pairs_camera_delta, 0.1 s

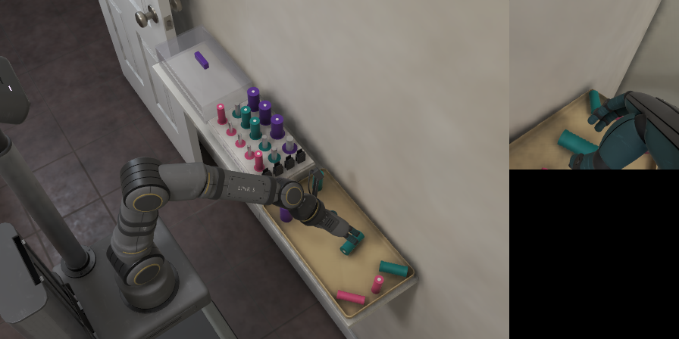R 215 139 1409, 35 19 92, 71 58 -39, 42, tips 13 12 104, 18 67 105, 3 67 105. Base. Camera 1347, -4 -55 -83

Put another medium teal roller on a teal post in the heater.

position x=+14 y=+34 z=+14 rotation rx=+1.7 ry=+0.0 rz=-2.5 grip=+1 thumb thumb_x=+0 thumb_y=+0 thumb_z=+0 index index_x=+0 index_y=+1 index_z=-1 middle middle_x=+0 middle_y=+0 middle_z=+0 | base forward=+0 left=+0 turn_left=+0.0
